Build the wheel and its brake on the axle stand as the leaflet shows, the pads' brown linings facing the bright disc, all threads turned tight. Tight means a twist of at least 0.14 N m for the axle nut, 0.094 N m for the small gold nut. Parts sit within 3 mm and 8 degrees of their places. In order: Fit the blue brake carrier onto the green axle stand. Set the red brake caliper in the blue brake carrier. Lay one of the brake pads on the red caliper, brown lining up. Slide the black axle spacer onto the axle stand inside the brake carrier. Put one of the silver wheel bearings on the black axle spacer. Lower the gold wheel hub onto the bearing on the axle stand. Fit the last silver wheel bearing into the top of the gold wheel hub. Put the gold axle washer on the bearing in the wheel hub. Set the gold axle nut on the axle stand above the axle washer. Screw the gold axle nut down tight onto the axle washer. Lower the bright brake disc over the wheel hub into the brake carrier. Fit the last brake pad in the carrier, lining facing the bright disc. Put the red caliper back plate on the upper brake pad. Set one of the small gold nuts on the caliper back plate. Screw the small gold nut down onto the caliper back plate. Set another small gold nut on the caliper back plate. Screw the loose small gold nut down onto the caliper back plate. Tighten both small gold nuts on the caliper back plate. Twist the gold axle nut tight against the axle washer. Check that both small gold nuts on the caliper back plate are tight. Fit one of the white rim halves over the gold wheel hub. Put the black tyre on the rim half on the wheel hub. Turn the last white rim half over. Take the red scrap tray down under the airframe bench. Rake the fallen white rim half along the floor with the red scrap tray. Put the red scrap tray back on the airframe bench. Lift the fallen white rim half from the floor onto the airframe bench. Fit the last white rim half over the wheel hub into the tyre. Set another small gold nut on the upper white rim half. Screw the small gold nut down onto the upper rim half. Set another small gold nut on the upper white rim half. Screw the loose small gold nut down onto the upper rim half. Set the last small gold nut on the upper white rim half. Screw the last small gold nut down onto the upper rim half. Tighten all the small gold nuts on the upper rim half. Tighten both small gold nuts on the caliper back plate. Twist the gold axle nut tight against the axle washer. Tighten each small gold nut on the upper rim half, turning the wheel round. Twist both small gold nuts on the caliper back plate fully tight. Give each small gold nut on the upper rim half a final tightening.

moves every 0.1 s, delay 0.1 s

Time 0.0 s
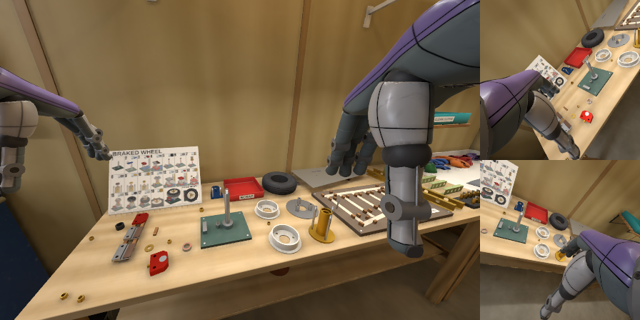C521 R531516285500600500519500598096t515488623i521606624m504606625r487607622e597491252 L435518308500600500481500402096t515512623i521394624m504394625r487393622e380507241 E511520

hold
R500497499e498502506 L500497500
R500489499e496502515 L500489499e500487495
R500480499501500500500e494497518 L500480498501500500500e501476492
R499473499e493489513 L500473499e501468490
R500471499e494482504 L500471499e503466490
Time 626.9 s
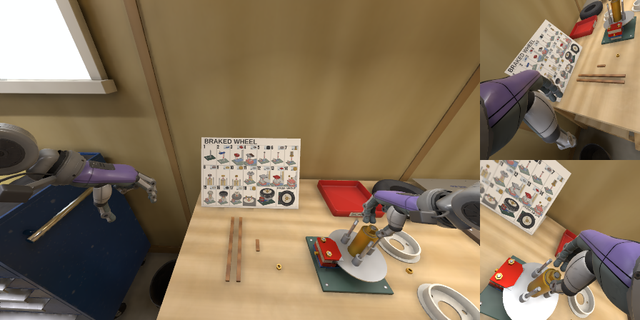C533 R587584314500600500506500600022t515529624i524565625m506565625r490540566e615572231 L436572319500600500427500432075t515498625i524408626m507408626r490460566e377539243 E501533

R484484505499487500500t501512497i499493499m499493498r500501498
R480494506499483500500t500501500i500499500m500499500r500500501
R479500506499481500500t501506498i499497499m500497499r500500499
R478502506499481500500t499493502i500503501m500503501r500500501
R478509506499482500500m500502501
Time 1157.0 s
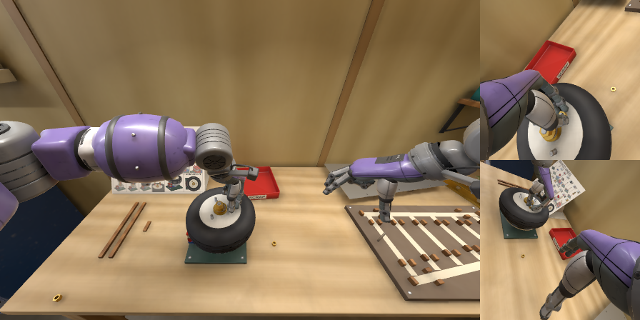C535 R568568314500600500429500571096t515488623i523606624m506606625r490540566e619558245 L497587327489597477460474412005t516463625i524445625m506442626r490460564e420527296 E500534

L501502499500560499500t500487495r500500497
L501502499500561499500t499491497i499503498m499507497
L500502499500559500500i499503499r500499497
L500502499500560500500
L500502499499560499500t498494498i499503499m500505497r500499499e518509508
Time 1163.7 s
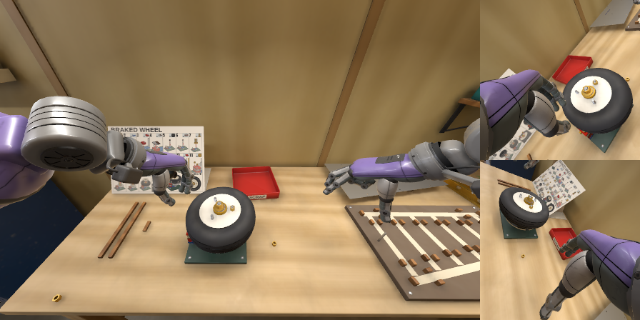C535 R568568314500600500429500571096t515488623i523606624m506606625r490540566e619558245 L465565318501600500457500410027t515474624i524432625m506433625r490460566e386530265 E500534

Le505525505
Le507525505
Le509527506
Le510528506
Le513530507
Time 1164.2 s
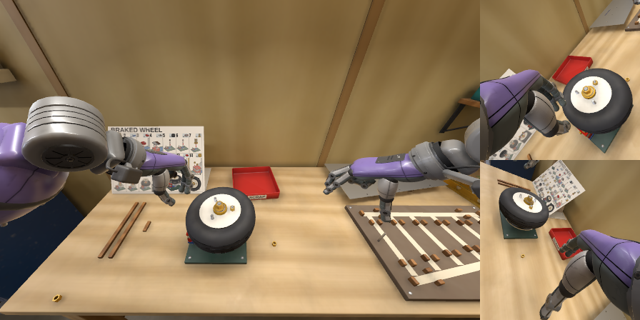C535 R568568314500600500429500571096t515488623i523606624m506606625r490540566e619558245 L465565318501600500457500410027t515474624i524432625m506433625r490460566e389543268 E500534

Le515531507
Le518532507
Le515524506
hold
hold
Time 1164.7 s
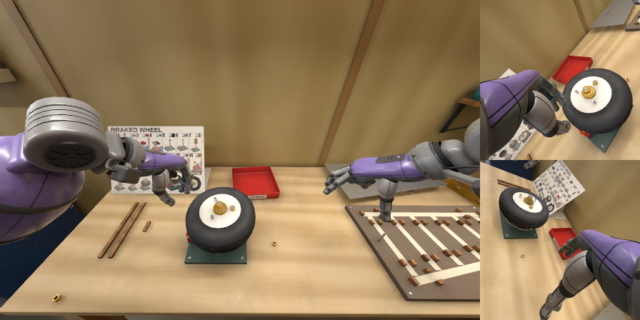C535 R568568314500600500429500571096t515488623i523606624m506606625r490540566e619558245 L465565318501600500457500410027t515474624i524432625m506433625r490460566e396558271 E500534

hold
hold
L489491496500498501500
L477483491500497501500
L464483486500495500500
L455490483500494500500
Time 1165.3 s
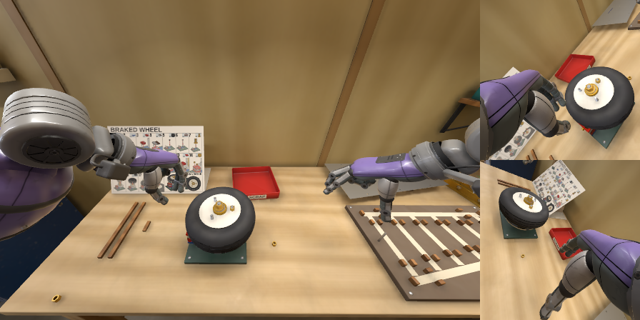C535 R568568314500600500429500571096t515488623i523606624m506606625r490540566e619558245 L460562316500600500459500409027t515474624i524432625m506433625r490460566e393556269 E500534

L450495481500494500500
L451498481500494500500
L462500485500495500500
L476499490500497500500e486469457
L483499493500498501500
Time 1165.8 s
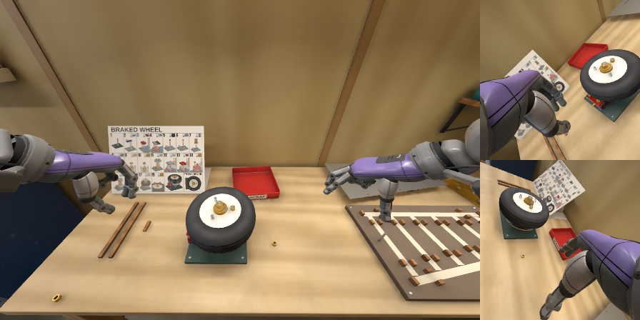C535 R568568314500600500429500571096t515488623i523606624m506606625r490540566e620558245 L438559308500600501468501405027t515474624i524432625m506433625r490460566e377541240 E500534

L482500494499497501500
L481501493499497500500
L475501491500497500500
L465504486500496500500
L457509483500494501500
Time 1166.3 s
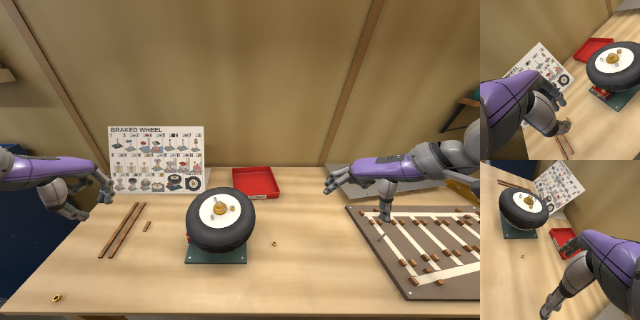C535 R568568314500600500429500571096t515488623i523606624m506606625r490540566e619558245 L427559304500600501472501404027t515474624i524432625m506433625r490460566e378551234 E500534

L454515482499494501500e515539476
L457521484499494501500e513527470
L461526486499495501500
L467530487500496501500
L472535489500496501500
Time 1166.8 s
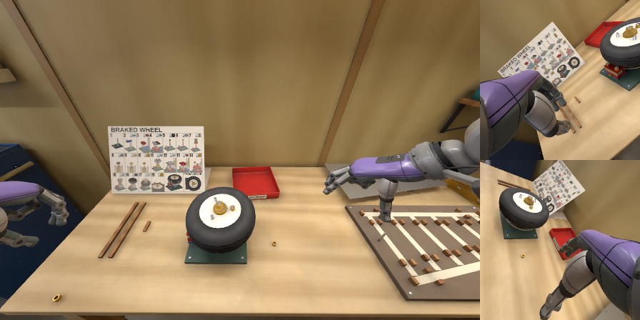C535 R568568314500600500429500571096t515488623i523606624m506606625r490540566e620558245 L406567296500600501482501402027t515474624i524432625m506433625r490460566e386571221 E500534

L476537491499496501500
L479538492499497501500
L481539493500498500500
L481539493500498500500
L481539493500497501500
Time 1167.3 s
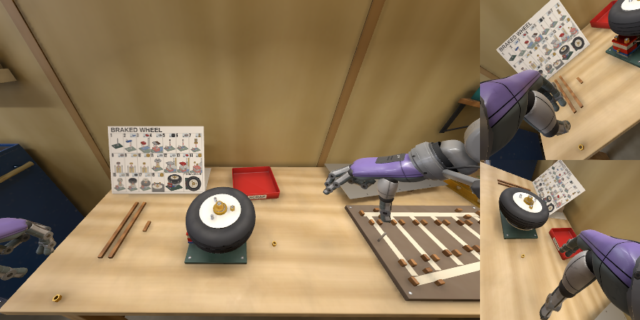C535 R568568314500600500429500571096t515488623i523606624m506606625r490540566e619558245 L393587291500600500488500401027t515474624i524432625m506433625r490460566e397583209 E500534

L481538493500497501500
L482537493
L484533494500498500500
L488525495
L493513497
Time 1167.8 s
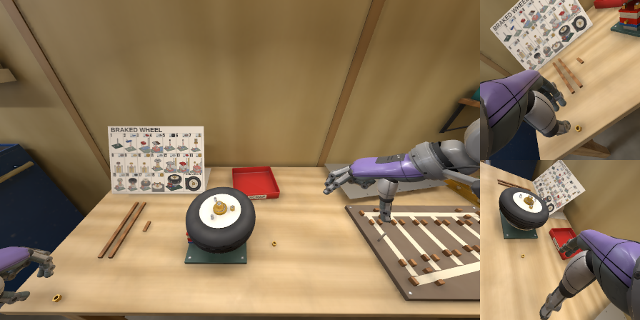C535 R568568314500600500429500571096t515488623i523606624m506606625r490540566e619558245 L383606287500600500492500400027t515474624i524432625m506433625r490460566e405588202 E500534

hold
hold
hold
L501515501
L501530502500501500500
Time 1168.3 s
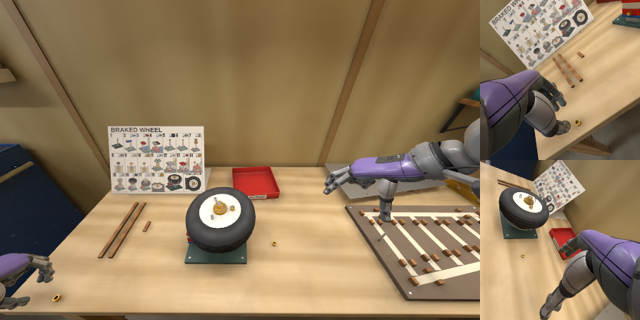C535 R568568314500600500429500571096t515488623i523606624m506606625r490540566e619558245 L381610287500600500492500400027t515474624i524432625m506433625r490460566e406589201 E500534

L501537501
L500534501500501500500e513509500
L500526501
L501517500
L500509500
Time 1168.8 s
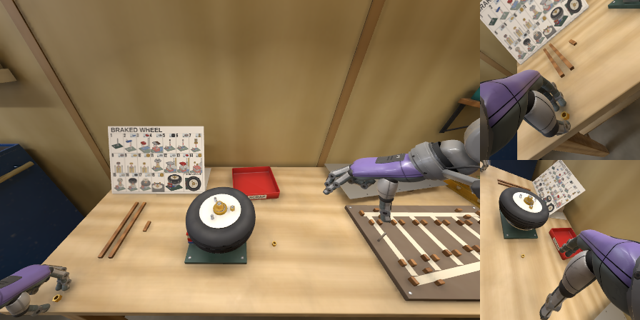C535 R568568314500600500429500571096t515488623i523606624m506606625r490540566e619558245 L382626287500600500491500400027t515474624i524432625m506433625r490460566e412592201 E500534

hold
hold
Lt500496499i499502500m500502499r500500499
Lt501491498i499504499m500505498r500500497
Lt501487497i499506499m500506498
Lt501490498m500505499r500500497
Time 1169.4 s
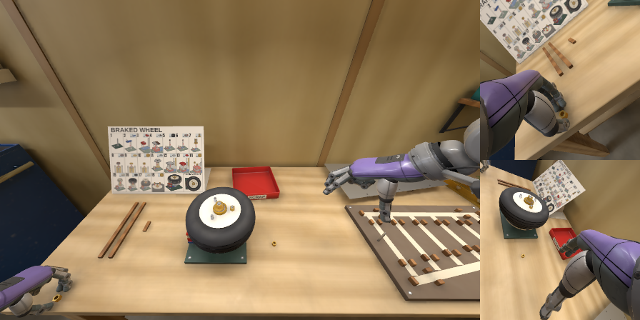C535 R568568314500600500429500571096t515488623i523606624m506606625r490540566e619558245 L382627287500600500491500400018t516468623i523434625m506436624r490460564e412593201 E500534

Lt500493498i499505499m500504499r500500497
Lt500496499i500505499
Lt500496499m500503500r500500497
Li500505499
L501500499r500499497
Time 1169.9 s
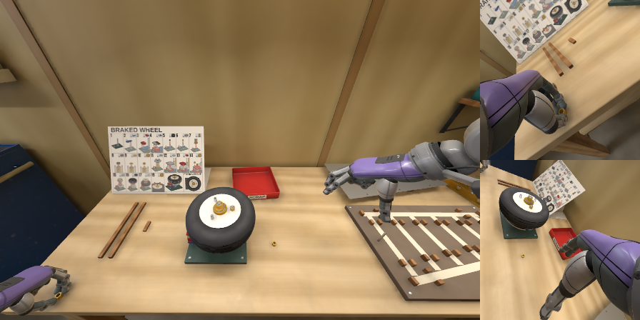C535 R568568314500600500429500571096t515488623i523606624m506606625r490540566e619558245 L382627287500600501491501400007t516461622i524438624m506441623r490460559e413593201 E500534

L501495499
L500489499t501497500i499503500r500499498
L500482500r500499499
L500481500m500501500r500499499
L500487500i500504499r500499499
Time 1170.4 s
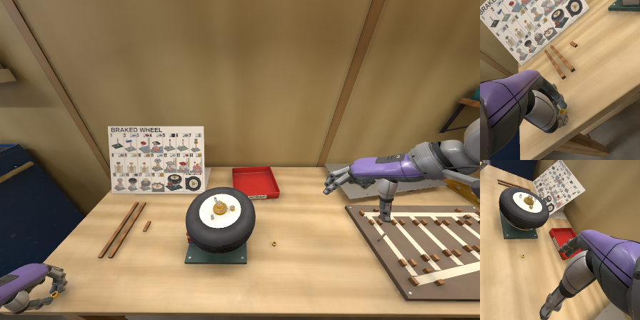C535 R568568314500600500429500571096t515488623i523606624m506606625r490540566e619558245 L382622287500600500491500400007t516462623i523438625m506442624r490458556e411592201 E500534

L500496500m500502500r500499499
hold
hold
L509487505500501500500t500496499
L518473509500502500500
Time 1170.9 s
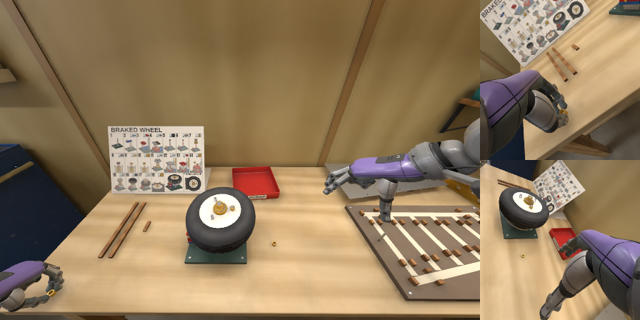C535 R568568314500600500429500571096t515488623i523606624m506606625r490540566e619558245 L382619287500600500491500400007t516462623i524439625m506443624r490457555e410591201 E500534

L526461513500502500500
L529458514500502500500t501495499e487496517
L531455516500502500500
L532454516500502500500
L533457516500502499500i499504499
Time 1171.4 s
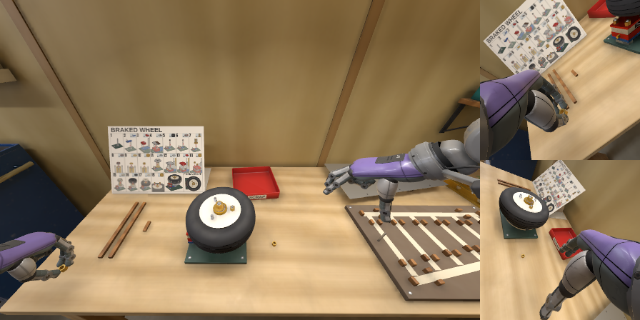C535 R568568314500600500429500571096t515488623i523606624m506606625r490540566e619558245 L396598294499600500487500401007t516462623i524439625m506443624r490457555e404589208 E500534

L535459517500503499500
L539464519500503499500
L543469521500503500500
L545477523500503500500e485481542
L549483524500504499500e490481545
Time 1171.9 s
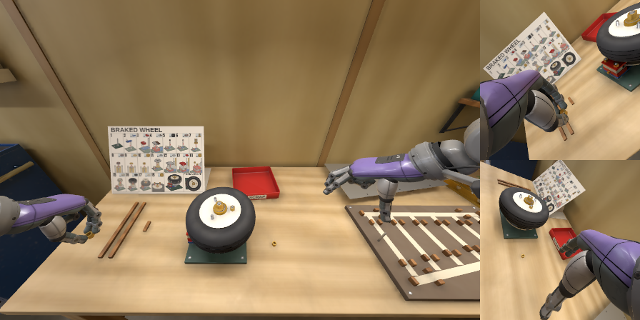C535 R568568314500600500429500571096t515488623i523606624m506606625r490540566e619558245 L417579304499600500483500402007t516462623i524439625m506443624r490457555e392580225 E500534

L551491525500504499500e497486547
L551496525501504499500e506492548
L552498526501504499500e517500551
L553499526501504499500e521499550
L554500527500504499500e524497549
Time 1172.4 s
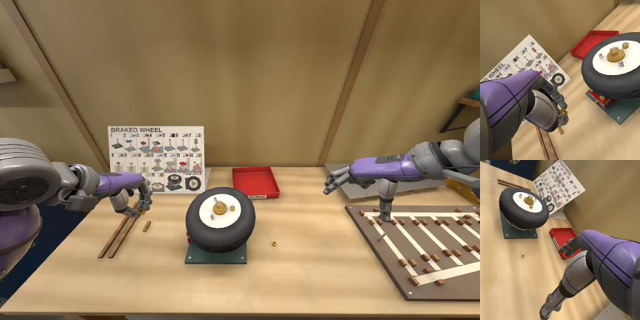C535 R568568314500600500429500571096t515488623i523606624m506606625r490540566e620558245 L443576316499600500476499403007t516462623i524439625m506443624r490457555e393573250 E500534

L552501526500504499500
L552500526501504499500
L552501525501504499500
L553500525501504499500
L549502523501503500500
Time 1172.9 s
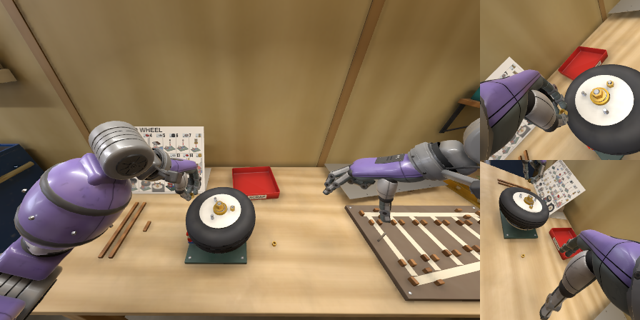C535 R568568314500600500429500571096t515488623i523606624m506606625r490540566e619558245 L470576330500600500470499405007t516462623i524439625m506443624r490457555e410573274 E500534

L534510517501502500500t501494498m500502500
L517519509
L505516503500501499500
hold
hold
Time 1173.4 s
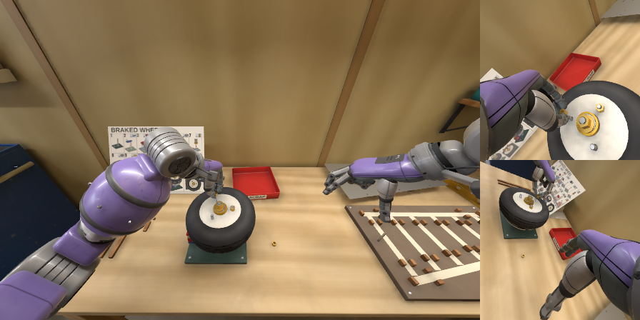C535 R568568314500600500429500571096t515488623i523606624m506606625r490540566e620558245 L483581336500600500467500406006t516462623i524439625m506443625r490457555e422575281 E500534

hold
L499504497
L499507495
L499508496
L500506499
L500504500
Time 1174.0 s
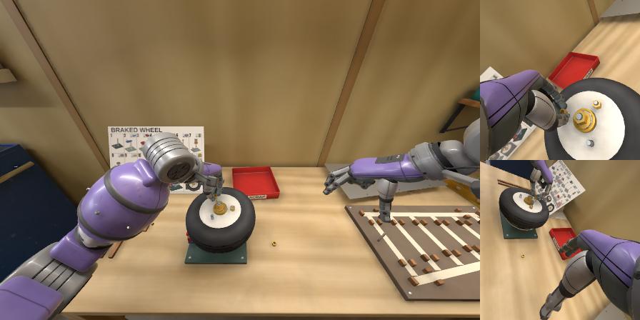C535 R568568314500600500429500571096t515488623i523606624m506606625r490540566e619558245 L482584334500600500467500406006t516462623i524439625m506443625r490457555e420577279 E500534

hold
hold
L500500500
L500501500
L500504500
L500506500
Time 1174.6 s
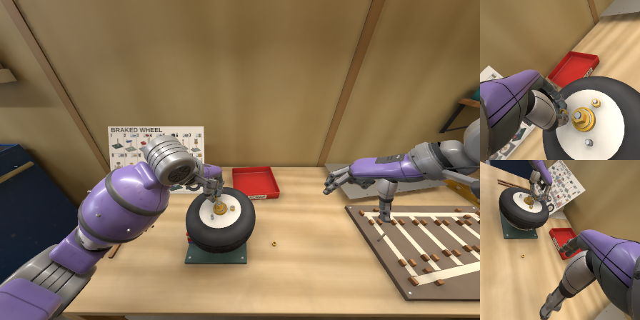C535 R568568314500600500429500571096t515488623i523606624m506606625r490540566e619558245 L482585334500600500467500406006t516462623i524439625m506443625r490457555e420577278 E500534

L500505500
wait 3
Lt502490497i499507499m500504498
Lt502489496m500505498
Lt502489496i499508498
hold
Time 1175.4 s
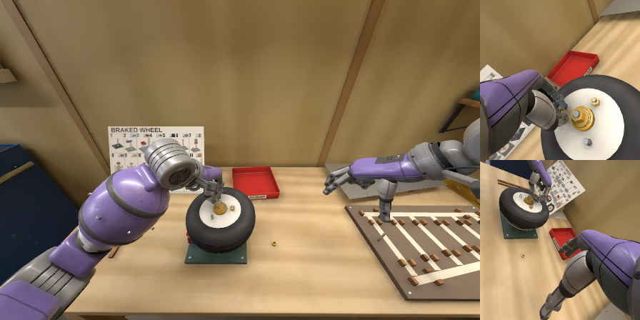C535 R568568314500600500429500571096t515488623i523606624m506606625r490540566e619558245 L482586335500600500467500406005t516461623i524439626m506444624r490457555e420578278 E500534

hold
L502501502500503500500
L504500503500506500500
L505500503500511499500
L506500503500517499500
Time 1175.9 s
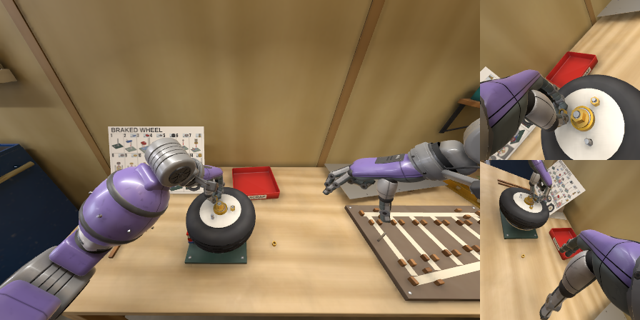C535 R568568314500600500429500571096t515488623i523606624m506606625r490540566e620558245 L483586335500600500463500407004t517462623i524440625m506445624r490457555e420578278 E500534

L507501503500523500500
L508501503500528500500
L509500502500533500500
L510500501500537500500
L512501501500542499500
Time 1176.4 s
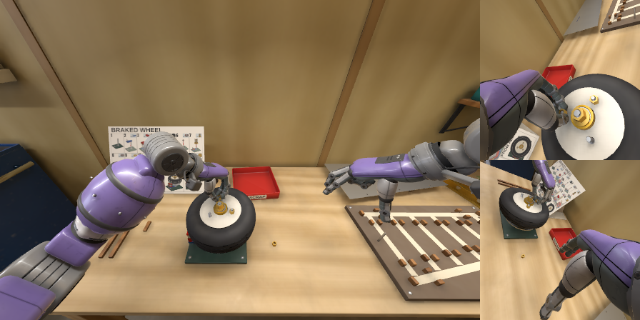C535 R568568314500600500429500571096t515488623i523606624m506606625r490540566e620558245 L485586336500600500428500430004t517462623i524441625m506445624r490457555e418574279 E500534

L513501499500545499500t500487495i499505498m500502499
L513500497500548499500
L513500496500548500500
L512500495500548500500
L511500493500548500500
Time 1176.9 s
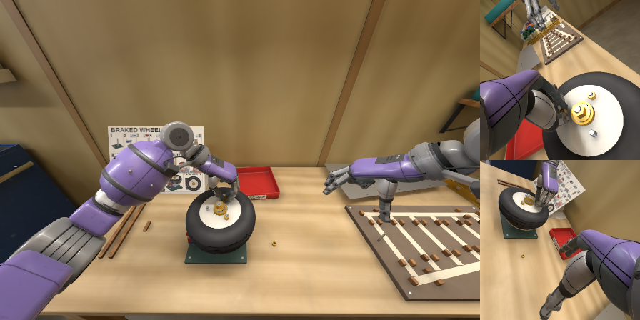C535 R568568314500600500429500571096t515488623i523606624m506606625r490540566e620558245 L491586335500600500400500503003t518461623i524440625m506445624r490457555e425568288 E500534

L510500492500547500500e525474521
L509500491500546500500e519465521
L506500491500543500500e518463518
L504500491500540500500e519467514
L503500492500535500500t498489496e518470511
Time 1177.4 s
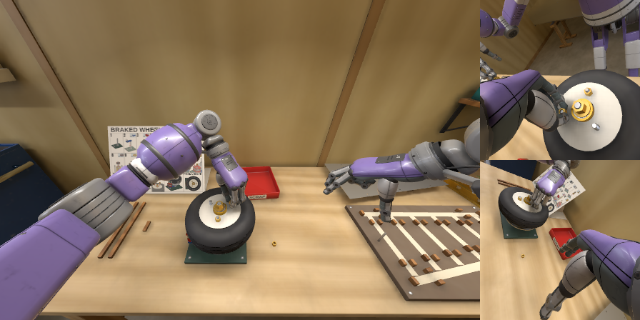C535 R568568314500600500429500571096t515488623i523606624m506606625r490540566e619558245 L495586332500600500434500575003t518461623i524440625m506445624r490457555e437553298 E500534

L503500492500530500500e516474509
L502500493500526500500e514479506
L501500494500520500500e511485504
L500500496500513500500e506490502
L500500497500509500500e504493501
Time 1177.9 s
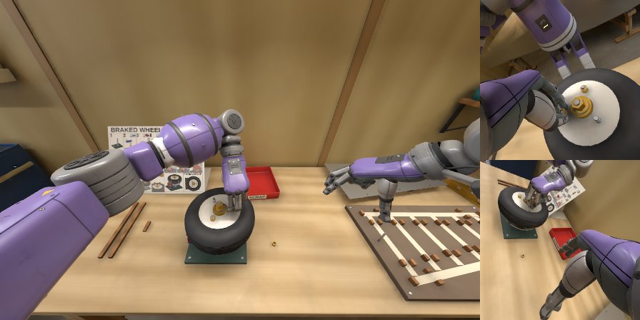C535 R568568314500600500429500571096t515488623i523606624m506606625r490540566e619558245 L496586328501600500481500598004t517461623i524440625m506445624r490457555e445541302 E500534

hold
hold
hold
L500500499500498501500t499494498i499503499m500501499
L500500499501496501500t500499500i500499500m500500501e495496500
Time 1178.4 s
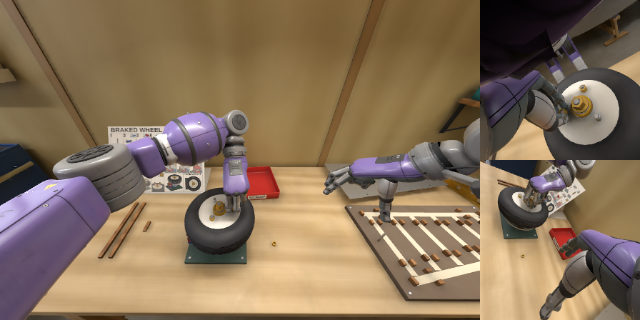C535 R568568314500600500429500571096t515488623i523606624m506606625r490540566e619558245 L496586328501600500489500599004t517461623i524440625m506445624r490457555e446539302 E500534

L500500498505493501500t500501500m500499500e486491499
L500500497510488502500t500501500i500498500m500498500
L500499497511472504500t500502500i500498500m500497500
L501499498511455505500
L501498499510446506500t500500499i500500499
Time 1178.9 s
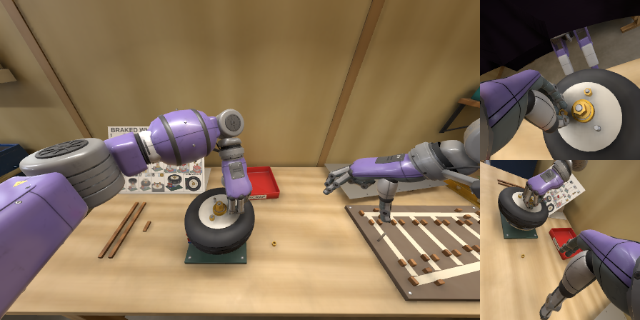C535 R568568314500600500429500571096t515488623i523606624m506606625r490540566e619558245 L496586327493599512459486590010t517465624i524438625m506442624r490457555e438536302 E500534

L502498500509444506500i500501500
L502498501505443505500e474492491
L502499501502443502500
L501499502500443499500
L500501502500444499500t500501501m500498500r500501503e482492492
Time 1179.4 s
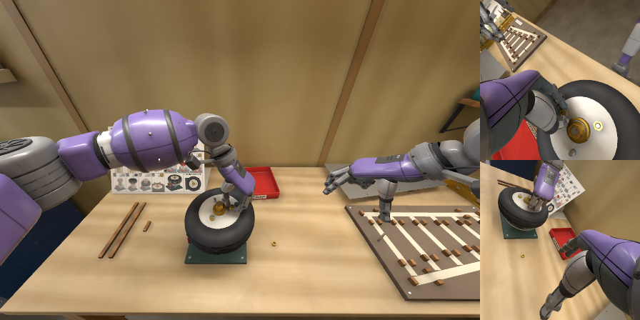C535 R568568314500600500429500571096t515488623i523606624m506606625r490540566e619558245 L496585327473596504405473514010t517465623i524438625m506441625r490457555e423533297 E500534

L499500502500444499500t499503501i500499500m500497500r500502506
L500501501500444499500t499503501r500503507
L499502501500444499500t499503501m501498501r500501506
L499502502500444500500r500500504e504492502
L499502501500444500500r500500503
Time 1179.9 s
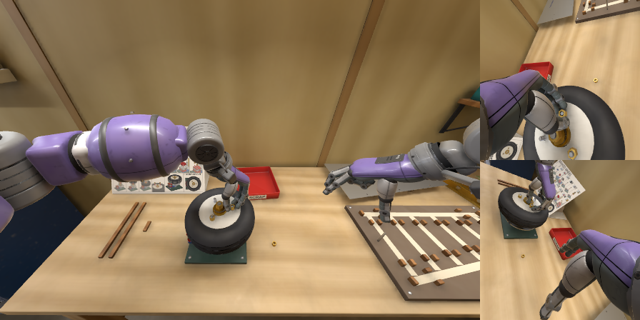C535 R568568314500600500429500571096t515488623i523606624m506606625r490540566e619558245 L496586327483597481437474427016t516468624i524437625m506438625r490460564e417530295 E500534

L499502501500448499500
L499501501500466499500
L500501500500486500500
Li499499501
hold
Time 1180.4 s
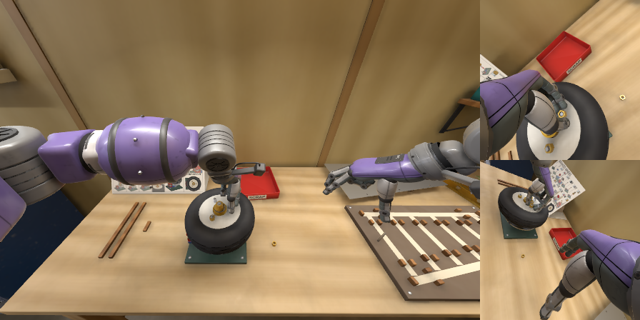C535 R568568314500600500429500571096t515488623i523606624m506606625r490540566e619558245 L496586327497597475489475404017t516469624i524438625m507437625r490460566e421529297 E500534

Lt499497500i500501501m500503500
L500501499500501500500t499495500i500505500m500506500
L499501498500503500500t500495500i500506500
L499501498499504500500t500499500i500506500m500506500
L500500499499505500500t500498499i500501499m499502499
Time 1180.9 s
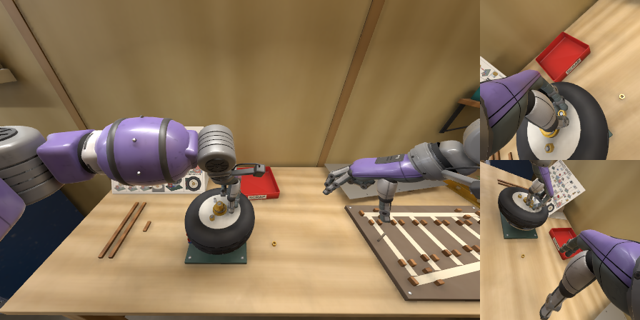C535 R568568314500600500429500571096t515488623i523606624m506606625r490540566e619558245 L496586327497597475487475404009t515466625i524442626m507441626r490460566e421529296 E500534

L500501499500509500500t500493497i499503498m499505497r500500499
L500501499500515500500t501487496i499505497m499506496r500500497e496497498
L501500499500530500500t501485495i499508497m500508496
L501500499500546500500r500500497
L501500499500554500500t500487496r500500497
